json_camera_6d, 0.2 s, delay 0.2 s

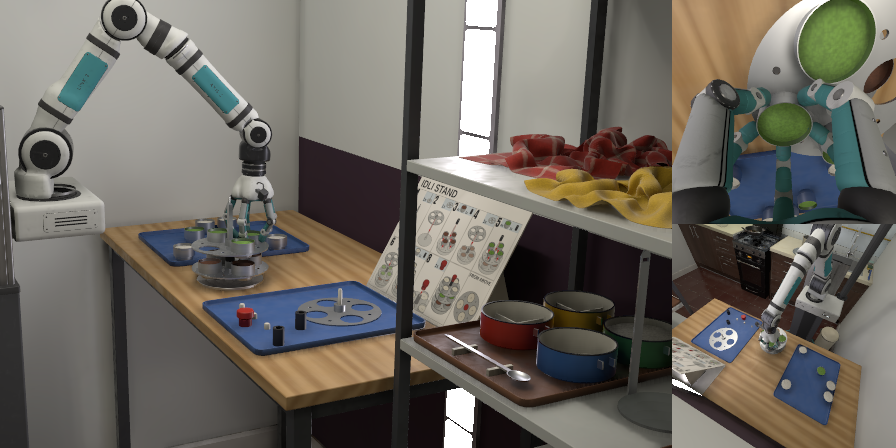R -211 24 2354, -7 98 21, -82 -17 55, 55, tips 0 -35 147, 34 -11 147, 21 29 147, -21 28 147, -33 -11 148. Base. Camera 707, 2 -97 -24
{"arm": {"position": [-0.211, 0.024, 2.354], "rotation": [-0.572, 0.132, -0.810, -0.818, -0.171, 0.550], "gripper": 0.055, "thumb": [0.000, -0.035, 0.147], "index": [0.034, -0.011, 0.147], "middle": [0.021, 0.029, 0.147], "ring": [-0.021, 0.028, 0.147], "little": [-0.033, -0.011, 0.148]}, "base": [0.000, 0.000, 0.000]}

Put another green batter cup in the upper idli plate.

{"arm": {"position": [-0.211, 0.025, 2.354], "rotation": [-0.572, 0.133, -0.809, -0.818, -0.171, 0.550], "gripper": 0.066, "thumb": [0.000, -0.041, 0.147], "index": [0.039, -0.013, 0.147], "middle": [0.024, 0.034, 0.147], "ring": [-0.024, 0.034, 0.147], "little": [-0.039, -0.012, 0.147]}, "base": [0.000, 0.000, 0.000]}
